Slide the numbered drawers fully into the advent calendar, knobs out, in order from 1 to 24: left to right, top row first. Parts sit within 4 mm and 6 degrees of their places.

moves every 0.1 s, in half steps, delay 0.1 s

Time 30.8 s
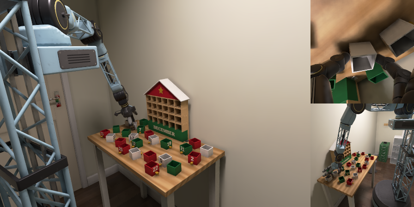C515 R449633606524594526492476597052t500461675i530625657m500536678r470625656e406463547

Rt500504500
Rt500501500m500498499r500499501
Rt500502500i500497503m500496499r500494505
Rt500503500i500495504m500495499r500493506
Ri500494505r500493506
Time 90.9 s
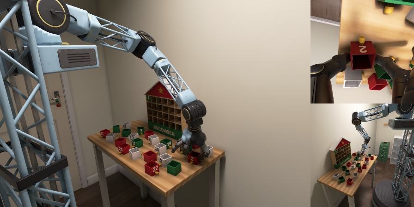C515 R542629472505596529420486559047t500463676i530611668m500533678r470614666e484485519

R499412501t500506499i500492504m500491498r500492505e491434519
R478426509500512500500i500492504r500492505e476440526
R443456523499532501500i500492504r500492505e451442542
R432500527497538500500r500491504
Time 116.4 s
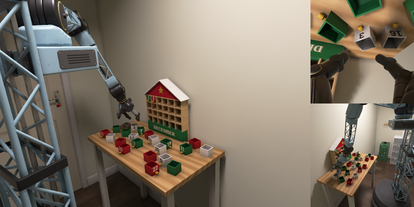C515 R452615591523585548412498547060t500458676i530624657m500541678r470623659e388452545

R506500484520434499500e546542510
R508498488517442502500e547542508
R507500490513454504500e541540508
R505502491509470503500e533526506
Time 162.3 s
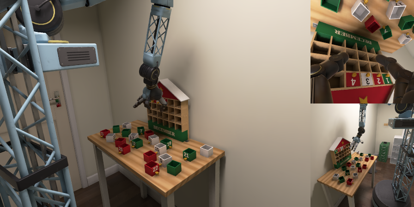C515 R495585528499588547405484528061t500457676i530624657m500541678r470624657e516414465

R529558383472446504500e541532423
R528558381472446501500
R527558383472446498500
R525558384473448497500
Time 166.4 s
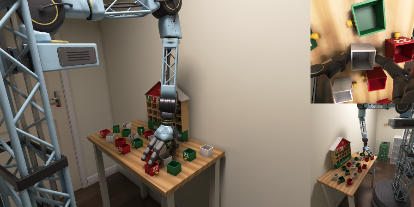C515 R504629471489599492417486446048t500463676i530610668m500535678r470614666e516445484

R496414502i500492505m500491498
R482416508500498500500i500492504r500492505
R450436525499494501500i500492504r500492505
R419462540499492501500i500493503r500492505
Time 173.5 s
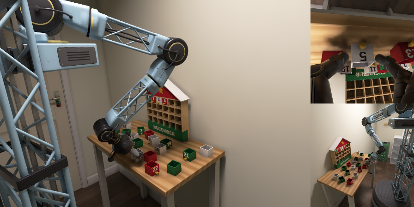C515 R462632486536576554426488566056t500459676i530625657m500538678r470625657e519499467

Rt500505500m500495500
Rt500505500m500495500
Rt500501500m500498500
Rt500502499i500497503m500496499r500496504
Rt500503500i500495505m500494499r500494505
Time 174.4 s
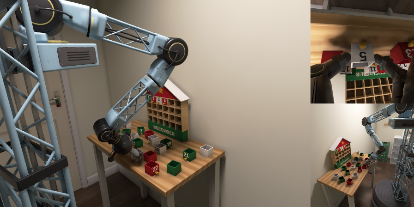C515 R462632486536576554426488566047t500463676i530615666m500534678r470617664e519499467

R500494500t500504499m500494498r500496503
R500470500t500508498i500503497m500487497r500495503
R501440501t500513497i500502499m500481495r500492505e514452502
R502418504i500499500m500481495r500492505e518434501
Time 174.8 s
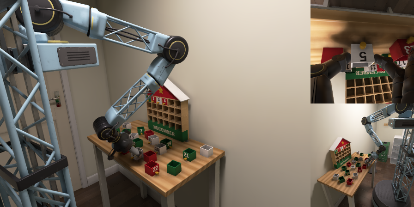C515 R462626486536576554426488566046t500464676i530611668m500533678r470610668e520494468

R507410510t500514497i500499501m500481495r500492505e514424505
R525412526503498497500i500497502r500492505e515406511
R543418548504494496500i500493504r500492504e512388514
R561424567505494494500t500513497i500496503r500493503e505380515
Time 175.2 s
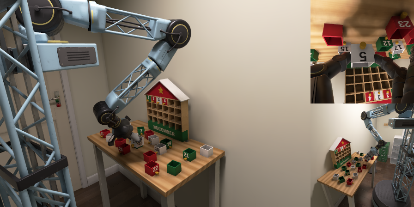C515 R467608491536575555425488565045t500464676i530608670m500533678r470600674e523475470

R572428578507494493500i500496502r500495502
R575432583507492493500i500497502r500497501e493374513
R577434585507490493500i500501499r500498501e490378505
R578434583507492493500e486386501
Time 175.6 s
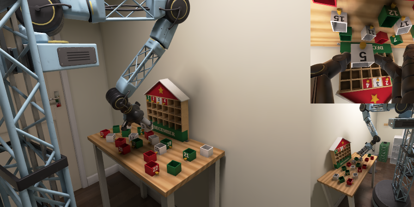C515 R482594508536571560421489560045t500464676i530601675m500533678r470595676e522449472

R577432585507492493500e482390499
R574436582505492494500e480400495
R571442577505492494500e481416491
R566454567504494496500e483436492
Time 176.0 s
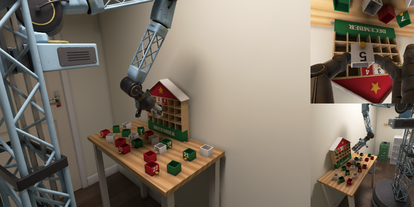C515 R497581525536567565417490556045t500464676i530603673m500533678r470595676e518429472

R559466557503496497500
R549480548
R540492537
R525498520
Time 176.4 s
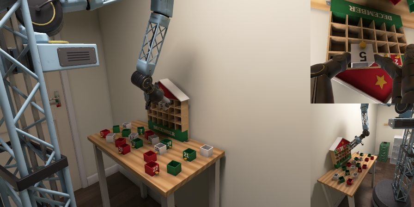C515 R508576535536565567416491554045t500464676i530603673m500533678r470594676e515421472

R510498507
hold
hold
hold
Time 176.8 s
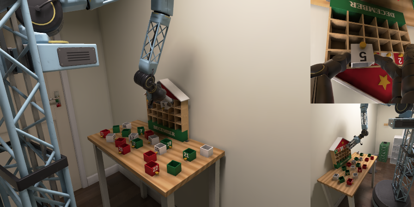C515 R509576536536565567416491554045t500464676i530603673m500533678r470594676e515421472

hold
R499502499
hold
hold
hold
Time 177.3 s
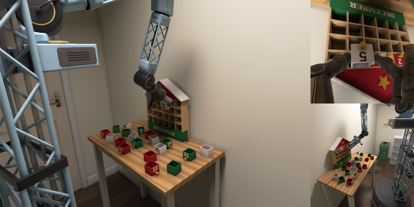C515 R509576536536565567416491554045t500464676i530603673m500533678r470594676e515421472

R503500500501500499500
R506500503
R509502505501502499500
R509502508501502499500
R510502507e504506496
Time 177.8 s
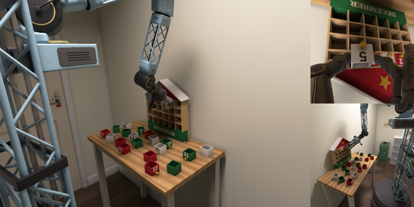C515 R510577537537564567417491555045t500464676i530603673m500533678r470594676e515422473

R512502505
R511502502499500501500
R509502505496502504500
R506496508493506507500
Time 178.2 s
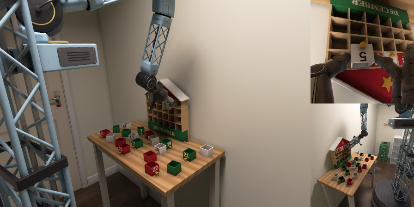C515 R513577538537565567417491555045t500464676i530603673m500533678r470594676e516422472

R505494510490510507500
R506494511490510507500
R506494511493510507500
R506494511495510506500
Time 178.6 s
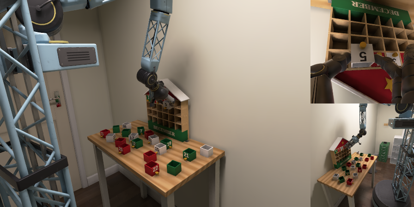C515 R514577540537570561421490560045t500464676i530603673m500533678r470594676e512416475

R506496511495508506500
R506496511496506504500
R506498508
R505498507499502501500
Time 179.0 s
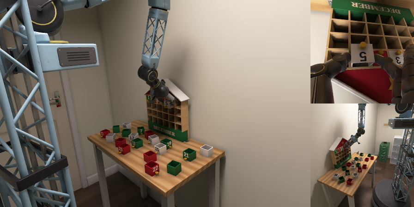C515 R515576542538573557424489565045t500464676i530603673m500533678r470594676e509414478

R504500504500502500500
hold
R500500500
hold
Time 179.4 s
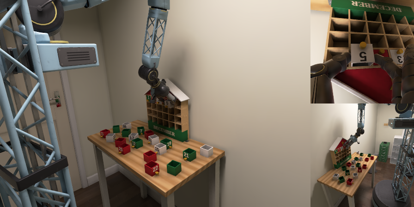C515 R516576542538573556425489565045t500464676i530603673m500533678r470594676e509414478

hold
Rt500508498i500503498m500487497
Rt500502499i500501499m500496499
Rt500499500i500501500m500501500
hold
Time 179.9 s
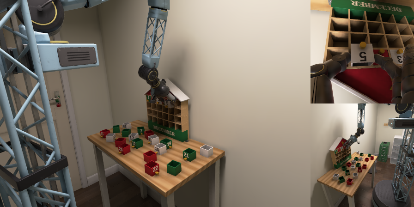C515 R516576542538573556425489565048t500463676i530601675m500534678r470594676e509414478

hold
Rt500499500m500501500
Rt500496500i500502499m500503500r500504498
Rt500493500i500510494m500506500r500514493
Rt500494500i500512491r500517491
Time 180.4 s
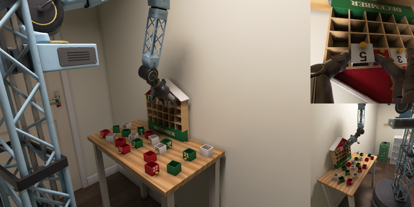C515 R516576542538573556425489565052t500461676i530605672m500536678r470596675e509414478

Rt500497500i500513491r500516490
R497498497499500501500i500508494m500501500r500516489e504500493
R483496487499498507500i500507495r500513490
R468494476499498513500i500505496r500510492
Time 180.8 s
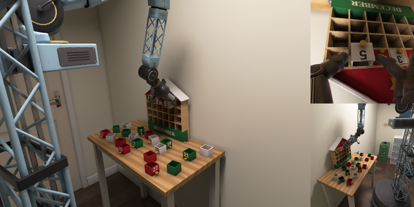C515 R515576542537574556425489565060t500457676i530616665m500541678r470618663e510413476

R458492478499498516500i500505495
R454494493498498514500i500506494r500505496
R455496519
R465496538500498503500i500508493e484498526
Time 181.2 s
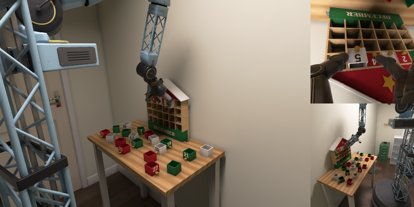C515 R506574539529578556426482564060t500457676i530618662m500541678r470623659e509410475

R486496542r500501499
R507496534i500505496
R522496526i500502498
R525496523
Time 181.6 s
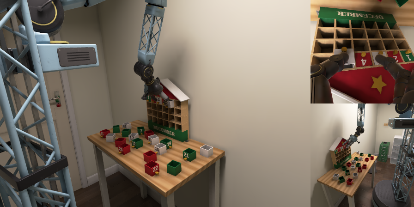C515 R504574547529578556425482564060t500457676i530625657m500541678r470625657e507410479

R526496522
R523496519
R515498511
R504500504
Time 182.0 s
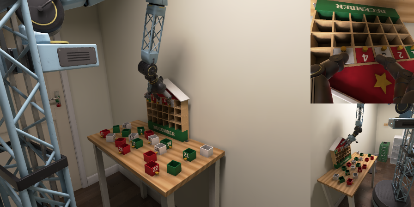C515 R509573550529578556425482564060t500457676i530625657m500541678r470625657e506410479

hold
hold
R481500485e505500494
R460502463500502500500e504502496
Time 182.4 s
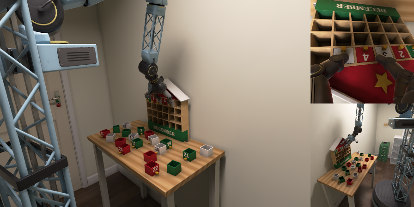C515 R509573551529578556426482564060t500457676i530625657m500541678r470625657e506409479

R454512438500522500500e499512513
R467522426501544499500e494528533
R487532425500564497500e493542546
R504538428497574497500e493550548
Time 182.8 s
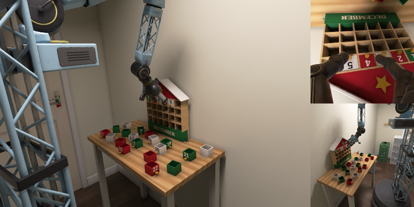C515 R502576538540578549440481578060t500457676i530625657m500541678r470625657e506414483

R510538430497576497500e495554547
R512538432497578497500e499554540
R513538433496578499500e500554530
R516538433496578499500e504552520
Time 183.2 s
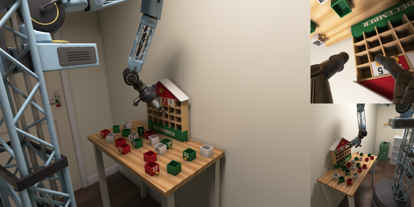C515 R505583523560578521489482598060t500457676i530625657m500541678r470625657e507425490

R516536433496578499500e510550510
R519536433496580499500e518550498
R520536434497580500500e524550486
R520538434497578500500e530550473
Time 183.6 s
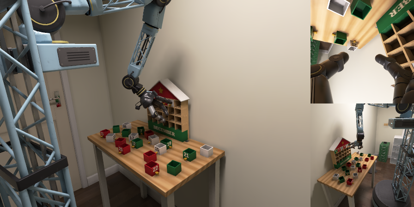C515 R508591508562577485542484590060t500457676i530625657m500541678r470625657e510435489

R519536433497578500500
R521536430497578500500
R523536431499576501500
R524536433497576503500e543546433
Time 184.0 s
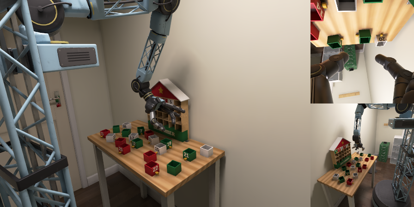C515 R512598494545577454582485555060t500457676i530625657m500541678r470625657e517445481

R526536431497578503500e545552422
R526536428499578501500e545550411
R526536428499576501500
R526536428500574503500
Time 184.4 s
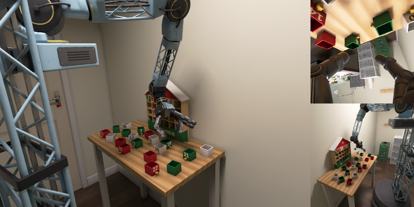C515 R516606479513576437599486504060t500457676i530625657m500541678r470625657e526455464

R524536427500574503500
R524534430500572503500
R519528441500558503500
R514520456501542501500
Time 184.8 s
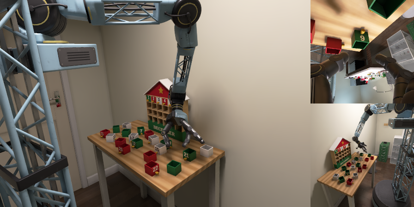C515 R520613465479576439588487454060t500457676i530625657m500541678r470625657e532463443

R505510477500524500500
R503502491
hold
hold
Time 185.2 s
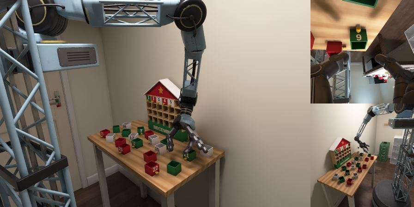C515 R520615461469576443580488441060t500457676i530625657m500541678r470625657e532465438

R490514490500498500500
R478530482500496500500
R477542481
R484542488
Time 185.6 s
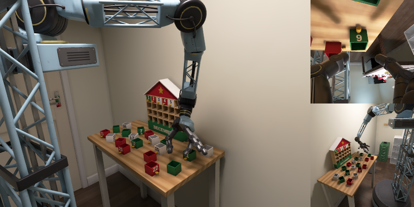C515 R518619458470576442581488443060t500457676i530625657m500541678r470625657e532468438

R493542493
R497542497
R500540500
R500538500
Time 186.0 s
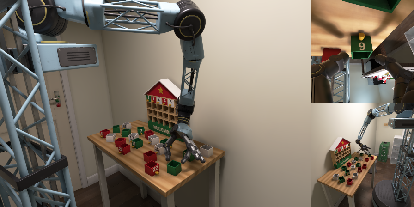C515 R516627457470576442581488443060t500457676i530625657m500541678r470625657e531476440

R500524500501498499500
hold
hold
hold
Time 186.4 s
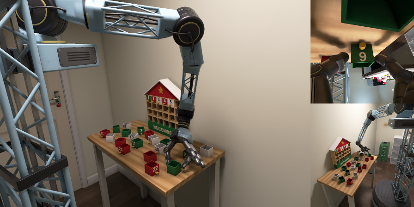C515 R516632457471576442581488443060t500457676i530625657m500541678r470625657e531478440

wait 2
Rt500503500m500497500
Rt500505500m500495500
hold
Rt500505500m500495500
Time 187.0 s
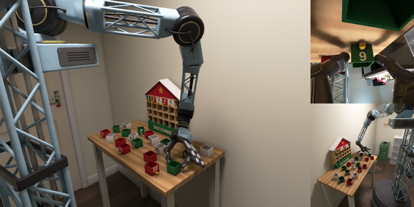C515 R516631457471576442581488443053t500460676i530625657m500537678r470625657e531478440

Rt500505500m500495500
Rt500505500
Rt500502500i500498502r500498502
Ri500494505m500496499r500495504
Rt500503499i500493506m500494499r500494505
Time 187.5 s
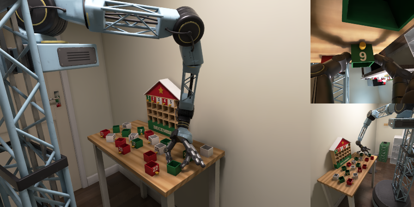C515 R516631457471576442581488443048t500463676i530623658m500535678r470623658e531478440

Ri500494505r500494505
Ri500494505r500493505
hold
Ri500496503r500495504
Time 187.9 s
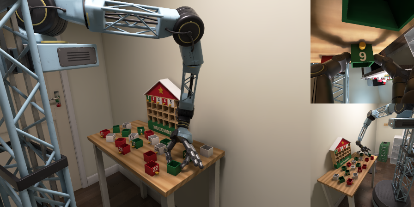C515 R516631457471576442581488443047t500463676i530616664m500534678r470615665e531478440

R500484500t500506499i500499501m500491498r500496503
R500456500t500511498i500498501m500484496r500494504
R501428501t500513497i500495503m500480495r500494504
R500412503500498500500t500513497r500492505
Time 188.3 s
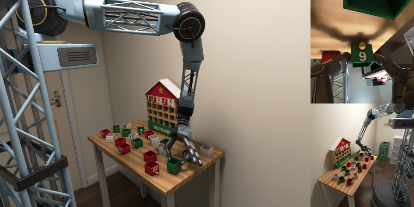C515 R516624457472576442582488444046t500464676i530612667m500533678r470609669e532471439

R498414514499482501500t500513497i500492505r500492505
R493424531497458503500i500492505m500482495r500493504
R489440550496438502500t500512497i500492505r500495503
R488456557496428502500i500493504m500483495r500496502
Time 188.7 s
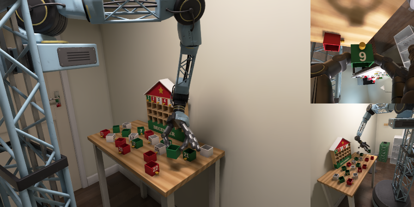C515 R516608462487576436593488466045t500464676i530604672m500533678r470601674e531456447

R488466557494424503500e470466603
R488470554494424500500m500484496e467470597
R488472551496424499500i500497501r500498501e464470592
R488472551496426499500r500498501e462466585
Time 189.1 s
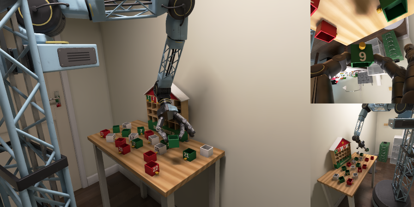C515 R515601474522574436597489520045t500464676i530599675m500533678r470598675e524449467

R488472549496426499500e461468578
R489472550497426497500i500497501e459466574
R491472548497424497500e459466568
R491470548497424497500e461470557
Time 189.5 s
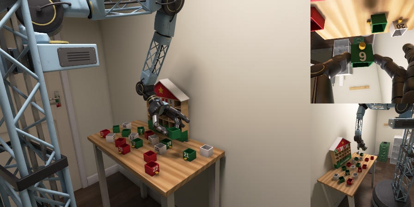C515 R514595484552572455574489567045t500464676i530595676m500533678r470597676e516441482

R490472546496426496500e465468549
R493472546498426496500e466472540
R493472546498426496500e471472531
R495472544498426496500e478470521
